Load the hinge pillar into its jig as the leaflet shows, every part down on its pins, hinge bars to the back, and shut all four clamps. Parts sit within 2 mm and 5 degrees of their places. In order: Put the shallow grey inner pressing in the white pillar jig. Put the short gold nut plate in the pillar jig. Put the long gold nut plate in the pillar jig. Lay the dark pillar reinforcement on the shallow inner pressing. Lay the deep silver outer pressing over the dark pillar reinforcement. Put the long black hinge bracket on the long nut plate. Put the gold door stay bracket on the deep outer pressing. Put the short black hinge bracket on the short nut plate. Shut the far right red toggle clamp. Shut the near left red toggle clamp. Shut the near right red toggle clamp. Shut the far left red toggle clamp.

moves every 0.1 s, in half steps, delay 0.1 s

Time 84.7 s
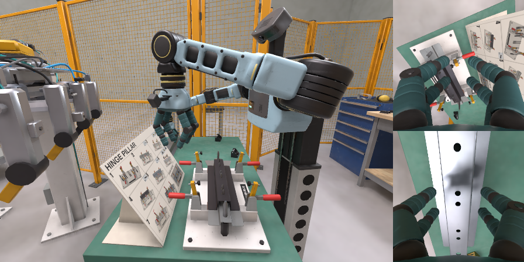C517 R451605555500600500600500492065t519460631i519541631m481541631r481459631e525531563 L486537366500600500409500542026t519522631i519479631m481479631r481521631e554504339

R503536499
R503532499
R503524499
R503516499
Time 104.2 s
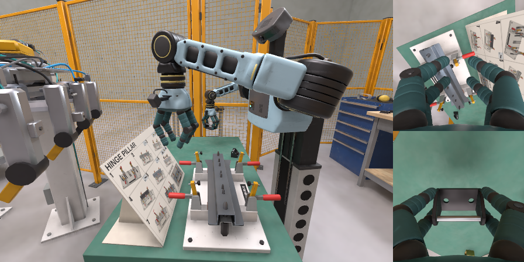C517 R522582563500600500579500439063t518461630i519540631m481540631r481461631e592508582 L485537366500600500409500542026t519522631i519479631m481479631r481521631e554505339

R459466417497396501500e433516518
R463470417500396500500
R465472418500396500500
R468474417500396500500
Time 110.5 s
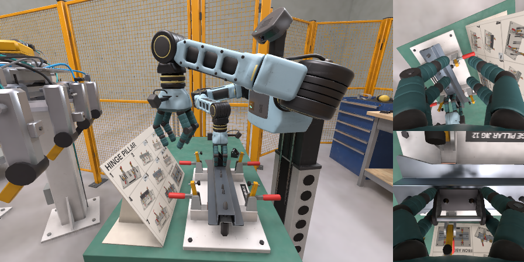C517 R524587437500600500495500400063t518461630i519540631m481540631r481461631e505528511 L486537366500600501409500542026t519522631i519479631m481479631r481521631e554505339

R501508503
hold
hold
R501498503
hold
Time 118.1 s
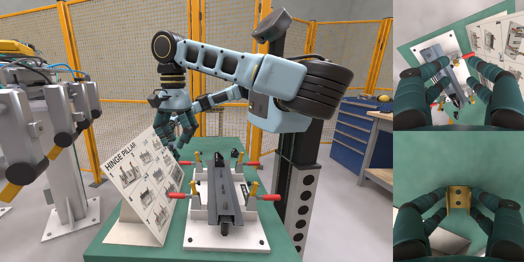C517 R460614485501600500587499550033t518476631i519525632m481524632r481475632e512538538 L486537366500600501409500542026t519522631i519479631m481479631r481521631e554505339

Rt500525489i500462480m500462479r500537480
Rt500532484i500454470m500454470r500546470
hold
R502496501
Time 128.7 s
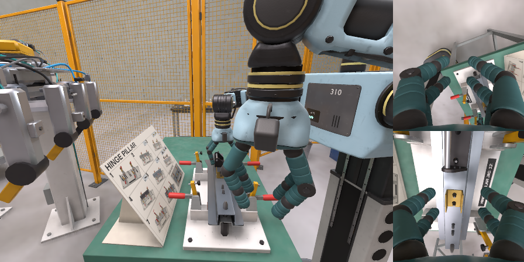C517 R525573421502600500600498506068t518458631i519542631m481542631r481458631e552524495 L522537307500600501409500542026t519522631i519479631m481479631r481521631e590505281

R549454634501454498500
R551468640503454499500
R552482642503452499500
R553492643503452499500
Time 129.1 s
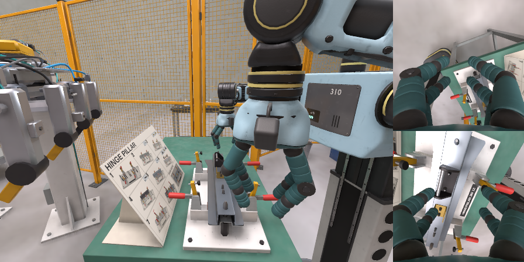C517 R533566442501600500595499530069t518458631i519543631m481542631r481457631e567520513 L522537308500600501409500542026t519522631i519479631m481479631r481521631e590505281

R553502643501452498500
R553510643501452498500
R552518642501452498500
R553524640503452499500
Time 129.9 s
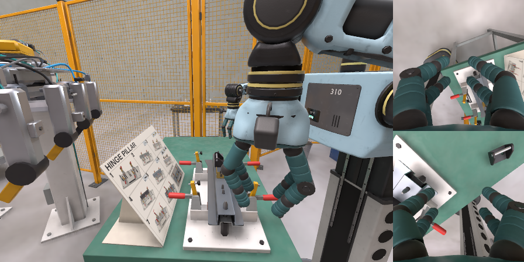C517 R548572487501600500567499574069t518458631i519543631m481542631r481457631e615509526 L522537308500600501409500542026t519522631i519479631m481479631r481521631e590505281

R546572622500458500500
R544584614500462500500
R539594600502466501500
R531602581502472501500e505498498
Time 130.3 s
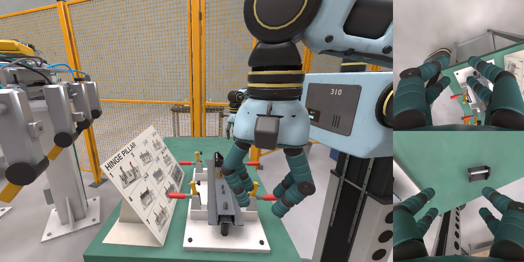C517 R555584506501600499549500587069t518458631i519543631m481542631r481457631e625506524 L522537308500600501409500542026t519522631i519479631m481479631r481521631e590505281

R524600559504480502500e489508504
R516584535502488501500
R509560518
R506534505502496501500
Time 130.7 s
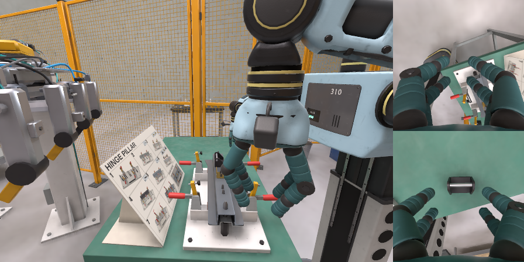C517 R558599515501600500539500592069t518458631i519543631m481542631r481457631e624507525 L522537308500600500409500542026t519522631i519479631m481479631r481521631e590505281

hold
R503504499
hold
hold
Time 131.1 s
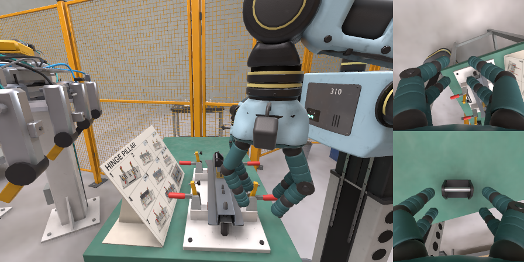C517 R559602516501600501538499592069t518458631i519543631m481542631r481457631e623507525 L522537308500600500409500542026t519522631i519479631m481479631r481521631e590505281

hold
hold
R501498498
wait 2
R502514496
R503528495499500502500
R504544496
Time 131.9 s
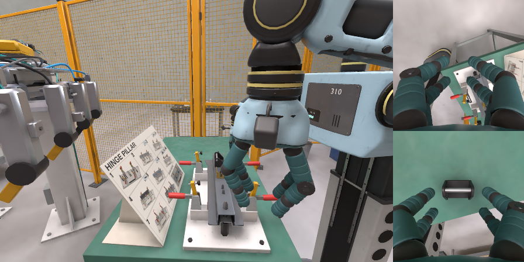C517 R559604515501600501538499592069t518458631i519543631m481542631r481457631e622507525 L522537308500600500409500542026t519522631i519479631m481479631r481521631e590505281

R504550497
R505548498
R504542497
R503532499
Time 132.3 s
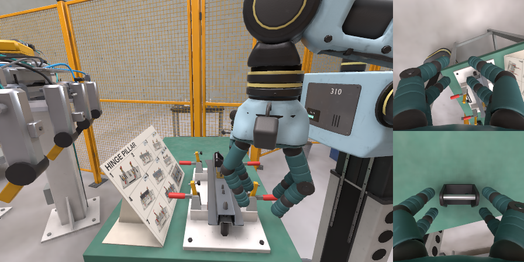C517 R559613515500600500538500592069t518458631i519543631m481542631r481457631e618509526 L522537308500600500409500542026t519522631i519479631m481479631r481521631e590505281

R503522499
R503512499
hold
R503502499500502500500
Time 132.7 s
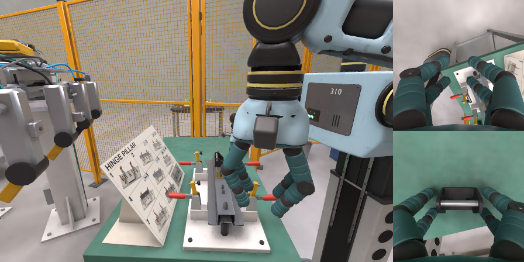C517 R559615515500600500538500592069t518458631i519543631m481542631r481457631e616510526 L522537308500600500409500542026t519522631i519479631m481479631r481521631e590505281

Rt500507500i500494500m500494500r500506500
Rt500513500i500488500m500488500r500512500
Rt500513500i500488500m500488500r500512500
Rt500501500i500497500m500497500r500503500
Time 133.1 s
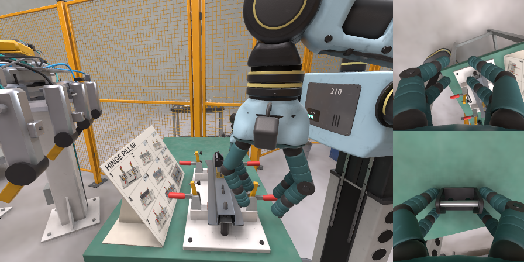C517 R559615515500600500539500592052t518467631i519535631m481535631r481466631e616510526 L522537308500600500409500542026t519522631i519479631m481479631r481521631e590505281

Rt500508499i500485498m500485498r500513498
Rt500522494i500465489m500465489r500533489
Rt500534487i500450476m500450476r500549476
Rt500534487
hold
Ri500451475m500451475
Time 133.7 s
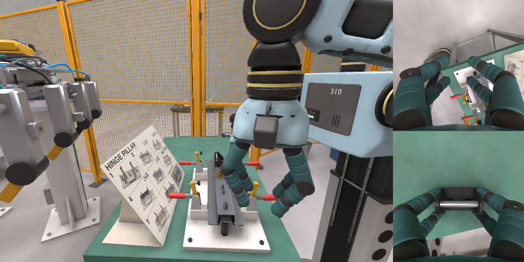C517 R559615515500600500539500592049t518468630i519533631m481533631r481468631e616510526 L522537308500600500409500542026t519522631i519479631m481479631r481521631e590505281

R500494500
R501480498
R500460496
R497432483500498500500e532490494
R492408467e539486493
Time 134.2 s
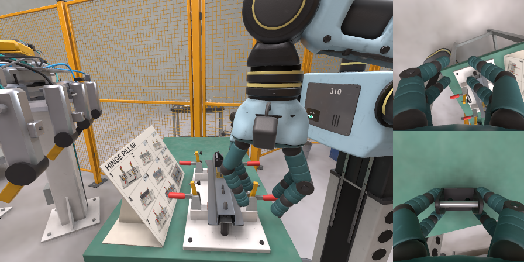C517 R558608514500600500539500592049t518468630i519533631m481533631r481468631e618508526 L521537308500600500409500542026t519522631i519479631m481479631r481521631e590505281

R485392445500496500500e530492493
R480386425500494500500e518496496
R473392406500492500500e499506502
R469400393500492500500
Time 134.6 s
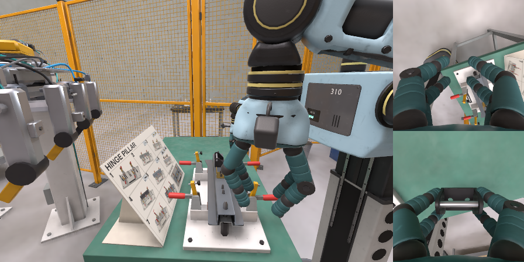C517 R556593504500600500536500593049t518468630i519533631m481533631r481468631e623507525 L522537308500600500409500542026t519522631i519479631m481479631r481521631e590505281

R467412383498490499500
R465420377498490499500
R464430370498490499500
R462438367500490500500
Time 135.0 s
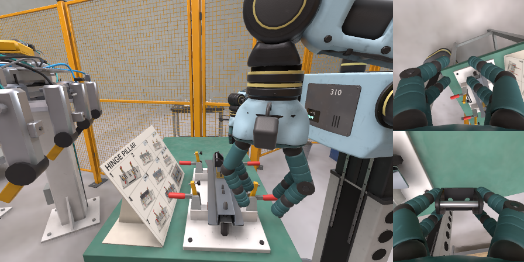C517 R550580485500600500531500595049t518468630i519533631m481533631r481468631e613511526 L522537308500600500409500542026t519522631i519479631m481479631r481521631e590505281

R461446364500490500500
R462452362500490500500
R461458360498490499500
R462462358497490501500e342526445
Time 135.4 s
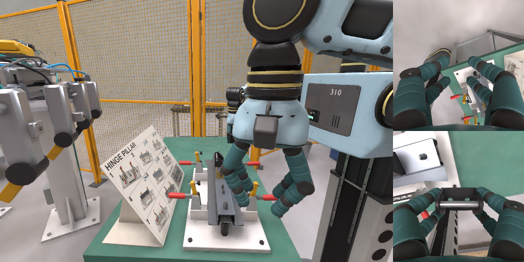C517 R543572464500600501526499596049t518468630i519533631m481533631r481468631e589517524 L521537308500600500409500542026t519522631i519479631m481479631r481521631e590505281

R462468358497490501500
R462472358499488502500
R460478357499488502500
R461482355499488502500
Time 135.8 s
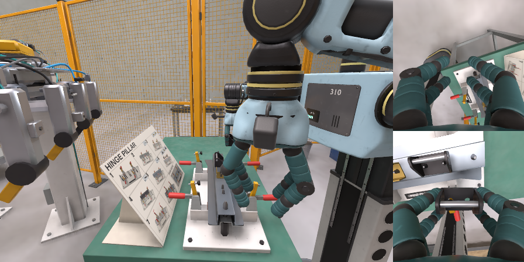C517 R536568441500600501520499598049t518468630i519533631m481533631r481468631e565520511 L521537308500600500409500542026t519522631i519479631m481479631r481521631e590505281

R459486354499490502500
R460490357499490502500
R460498357497490501500
R460506357497490501500
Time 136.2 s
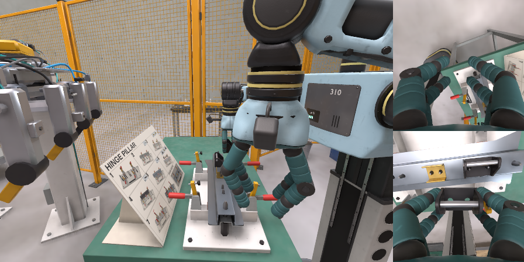C517 R529566415501600501514499599049t518468630i519533631m481533631r481468631e548521491 L521537308500600500409500542026t519522631i519479631m481479631r481521631e590505281

R459520359497488501500
R461534364498490504500
R464552379498490504500
R470564400498492504500
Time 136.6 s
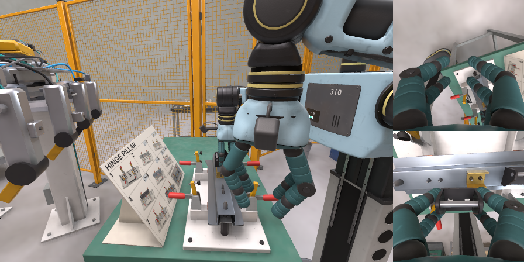C517 R523571395501600501509499600049t518468630i519533631m481533631r481468631e541523469 L521537307500600500409500542026t519522631i519479631m481479631r481521631e590505281

R480564432
R488556462
R494536486496498503500
hold
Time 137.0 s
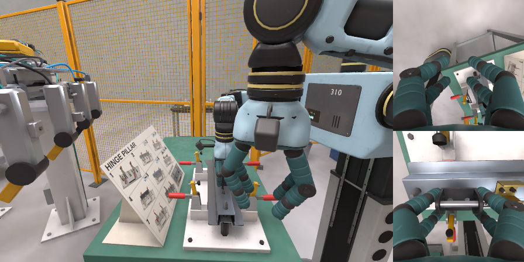C517 R521580386501600501507499600049t518468630i519533631m481533631r481468631e541526460 L522537307500600501409500542026t519522631i519479631m481479631r481521631e590505281

R499506502
R501502503
hold
hold
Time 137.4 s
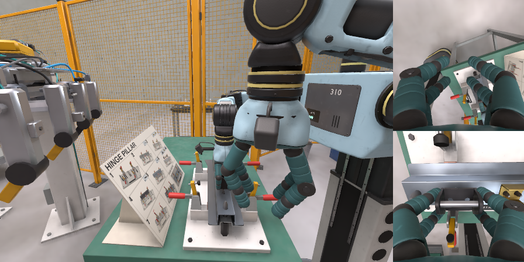C517 R520581386500600500506500600049t518468630i519533631m481533631r481468631e541527460 L522537307500600501409500542026t519522631i519479631m481479631r481521631e590505281

hold
hold
R504498506
hold
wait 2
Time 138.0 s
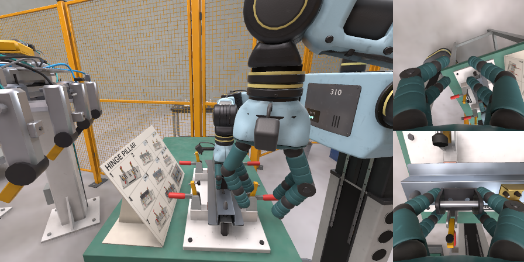C517 R520581386500600500506500600049t518468630i519533631m481533631r481468631e541527461 L522537307500600501409500542026t519522631i519479631m481479631r481521631e590505281

hold
R503500504
R503504504503500499500
R503508504503498499500
R504510502503498499500
R504510502
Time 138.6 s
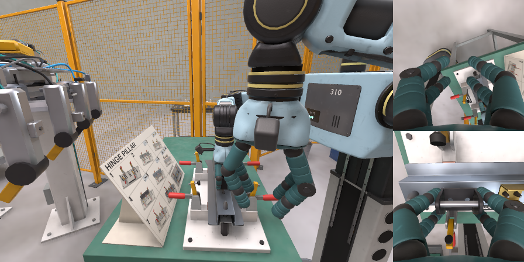C517 R520582387500600501506499600049t518468630i519533631m481533631r481468631e541527460 L522537307500600501409500542026t519522631i519479631m481479631r481521631e590505281

R504510502
R504510502
R504510502
R503510504
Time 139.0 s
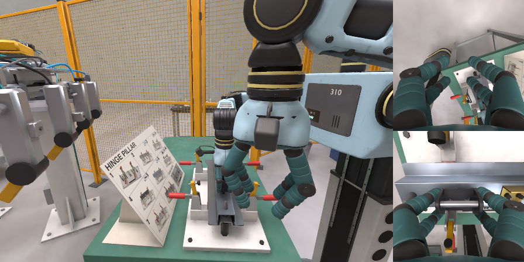C517 R521584387501600502505498600049t518468630i519533631m481533631r481468631e541528460 L522537307500600501409500542026t519522631i519479631m481479631r481521631e590505281

R501510503
R501512503
R501512503
R504512502
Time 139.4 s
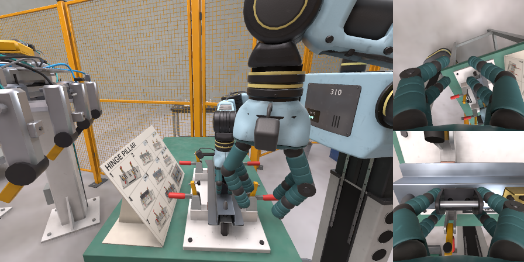C517 R521587387501600502505498600049t518468630i519533631m481533631r481468631e541529460 L522537307500600501409500542026t519522631i519479631m481479631r481521631e590505281

R504510502
R504508502
hold
hold
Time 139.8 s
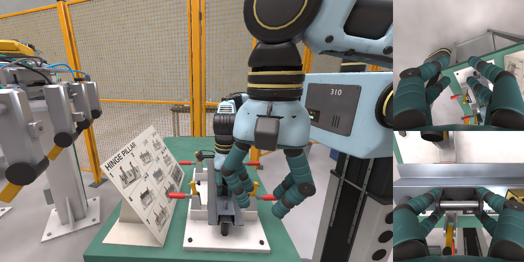C517 R521588387500600501505499600049t518469630i519533631m481533631r481468631e541530460 L522537308500600501409500542026t519522631i519479631m481479631r481521631e590505281

R501498503
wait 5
Rt500517496i500472492m500472492r500526493
Rt500501500i500501500m500501500r500501500
Rt500498500i500502500m500502500r500498500
Rt500496500i500504500m500504500r500496500
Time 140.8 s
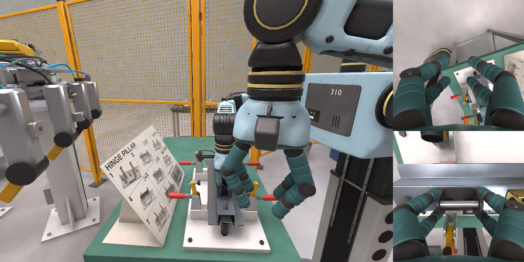C517 R521588387501600501505499600053t518467630i519536631m481536631r481466631e541530460 L522537307500600501409500542026t519522631i519479631m481479631r481521631e590505281

Rt500493500i500506500m500506500r500493500
Rt500492501i500506500m500506500r500492500
Rt500495501i500503500m500503500r500495500
Rr500498500
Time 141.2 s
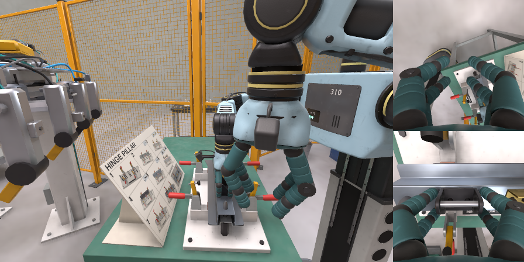C517 R521588387501600502505498600065t518460631i519541631m481541631r481460631e541530460 L522537307500600501409500542026t519522631i519479631m481479631r481521631e590505281

R504490502t501501500 L507498513500504500500
R504474502 L519498530500514500500
R499448506t500512500i500488500m500488500r500512500 L532500552500524500500
R492422516t500512500 L544502573500534500500
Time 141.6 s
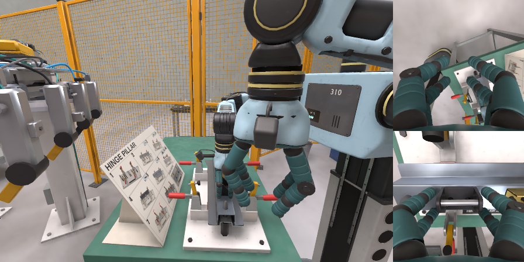C517 R521584387501600502505498600061t519462631i519539631m481539631r481461631e541528460 L523537311500600500412500547026t519522631i519479631m481479631r481521631e590505280

R480408535t500512500i500488500m500488500r500512500 L554504592500544500500
R466408559t500499500i500500499m500488500r500512500 L563508610500552500500
R450418582t500510498i500485497m500485497r500515497 L571512623500558500500
R439434599t500511497i500483496m500484496r500515496 L574518629501560498500
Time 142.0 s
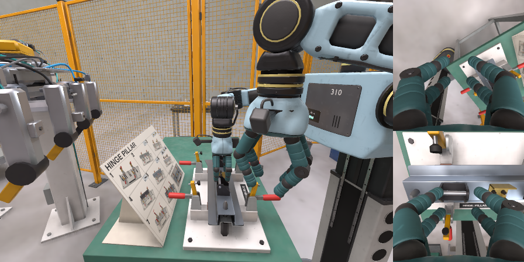C517 R517572392500600501505499600046t519469631i519531631m481526631r481474631e541522466 L531538324499600500424499565026t519522631i519479631m481479631r481521631e590505281

R431450606500502500500t500504500i500497500m500498500r500502500 L576524630501560498500
R428464612t500503501i500499502r500497502 L575530627501562498500e460494527
R427476613t500508499i500488497m500488497r500512497 L576536625501560498500
R427484615t500502500i500499501m500503501r500497501 L576544625501560498500
